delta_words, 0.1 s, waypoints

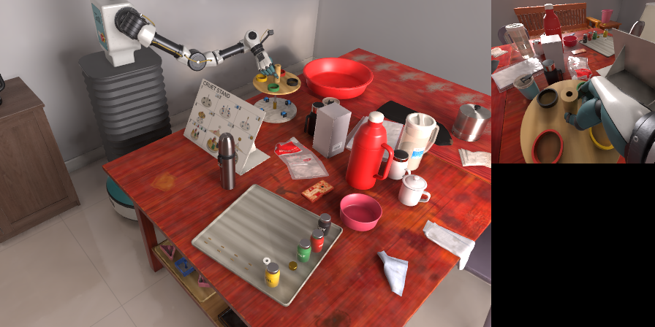R 158 904 1804, 60 80 1, 0 1 -100, 13, tips 15 27 124, 15 66 125, 7 44 63, -10 43 56, -22 42 51. Base. Camera 1124, 0 64 77, 100 0 0

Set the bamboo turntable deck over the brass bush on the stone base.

R left 3 down 19 near 2 tipaway 0 close 13t503524492i505474490m500500500r500500500l501499501 B500500500
